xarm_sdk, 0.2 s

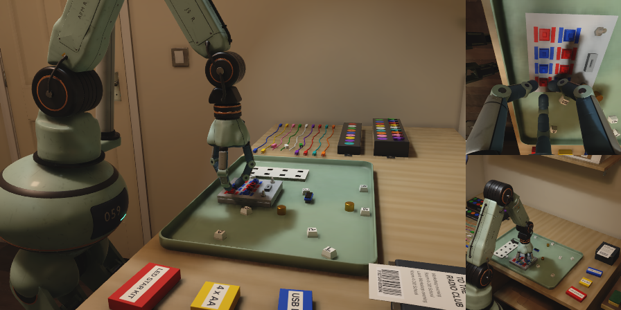R 358 27 51, 0 0 -100, 88 -47 0, 19, tips 0 -18 146, 15 9 145, -15 9 145. Base. Camera 644 -768 352, -32 91 -27, 95 32 -4
arm.set_servo_cartesian([357.8, 27.4, 50.7, 179.9, 0.0, 61.8])
arm.set_gripper_position(115)
arm.move_thumb(0.0, -18.4, 145.6)
arm.move_index(15.3, 8.8, 145.3)
arm.move_middle(-14.5, 8.7, 145.0)
base.move(0.0, 0.0, 0.0)

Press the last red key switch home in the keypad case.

arm.set_servo_cartesian([356.8, 31.5, 52.4, 180.0, 0.0, 61.7])
arm.set_gripper_position(95)
arm.move_thumb(0.0, -15.1, 146.8)
arm.move_index(14.5, 8.7, 146.7)
arm.move_middle(-14.0, 7.7, 146.4)
base.move(-0.1, 0.2, 0.0)
